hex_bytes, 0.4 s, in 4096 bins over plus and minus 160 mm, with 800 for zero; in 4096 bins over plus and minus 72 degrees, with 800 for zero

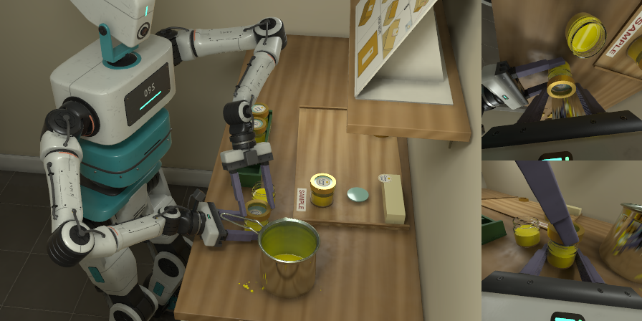R 32 1268 1335, 90 34 27, 29 0 -96, 65. L 31 1198 1335, 19 85 -49, 93 1 37, 70. Base. Camera 1290, -1 61 79, 100 1 0

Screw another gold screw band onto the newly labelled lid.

80080080080080080093F8407EE86480080080087F800800800
